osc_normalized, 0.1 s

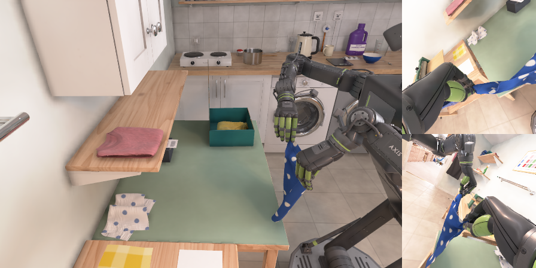R 386 34 1122, 1 50 -86, 19 85 50, 0, tips 15 40 124, 21 51 126, 4 48 125, -13 46 122, -28 49 109. L 390 243 1111, -1 0 -100, -100 -1 1, 0, tips 15 -42 124, 22 -53 126, 5 -44 124, -12 -47 122, -28 -49 110. Base. Camera 648 851 1625, 6 -86 -51, -100 -5 -3

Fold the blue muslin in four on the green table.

[0.000, 0.000, 0.000, 0.000, 0.000, 0.000, 1.00, 0.000, 0.000, 0.000, 0.000, 0.000, 0.000, 0.000, 0.000, 0.000, 0.000, 0.000, 0.000, 0.000, 0.000, 0.000, 0.000, 0.000, 0.000, 0.000, 0.000, 0.000, 1.00, 0.000, 0.000, 0.000, 0.000, 0.000, 0.000, 0.000, 0.000, 0.000, 0.000, 0.000, 0.000, 0.000, 0.000, 0.000, 0.000, 0.000, 0.000]
